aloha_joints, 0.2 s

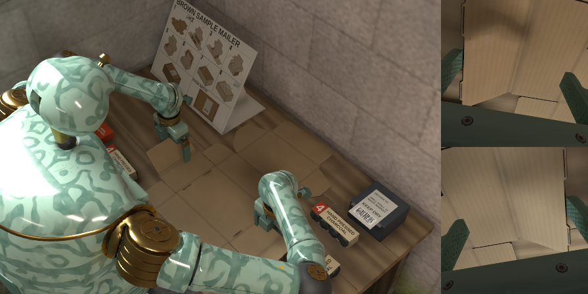R joints 68 47 -84 107 96 -96 90, 431 -215 69, 1 2 -100, -1 -100 -2, 110. L joints 70 47 -86 106 97 -96 89, 434 213 68, 0 -1 -100, -1 -100 1, 110. Torso joints 341. Base. Camera -156 -729 1283, 42 52 -74, 75 -66 -4
[1.214, 0.814, -1.495, 1.851, 1.695, -1.668, 1.548, 1.00, 1.193, 0.828, -1.470, 1.874, 1.682, -1.680, 1.576, 1.00, 0.341, 0.000, 0.000, 0.000]

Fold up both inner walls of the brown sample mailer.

[1.168, 0.847, -1.474, 1.829, 1.663, -1.595, 1.452, 1.00, 1.146, 0.861, -1.448, 1.852, 1.648, -1.605, 1.489, 1.00, 0.340, 0.000, 0.000, 0.000]
